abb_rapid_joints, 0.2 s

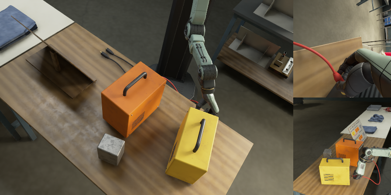R joints -15 16 89 10 -75 -84, 657 165 64, 48 -34 -81, 9 94 -34, 14, tips 19 40 148, 31 75 150, 7 73 150, -14 51 68. Torso joints 712. Base. Camera 1332 -81 1118, -56 -3 -83, -23 97 12
MoveAbsJ [-15.3,16.2,89.0,10.1,-74.9,-84.4], vmax, fine, tool0;
g_MoveTo 14.2;
Set_thumb [19.1,40.4,148.3];
Set_index [30.7,74.8,150.2];
Set_middle [7.5,72.5,149.5];
Set_ring [-13.7,51.4,67.9];
Set_torso [712.1];
Set_base [0.0,0.0,0.0];

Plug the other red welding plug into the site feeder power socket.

MoveAbsJ [-15.0,17.0,87.7,9.9,-73.8,-84.5], vmax, fine, tool0;
g_MoveTo 0.0;
Set_thumb [23.2,69.1,137.4];
Set_index [28.4,59.4,145.0];
Set_middle [6.9,58.7,143.3];
Set_ring [-13.7,51.4,68.3];
Set_base [0.1,0.0,0.0];
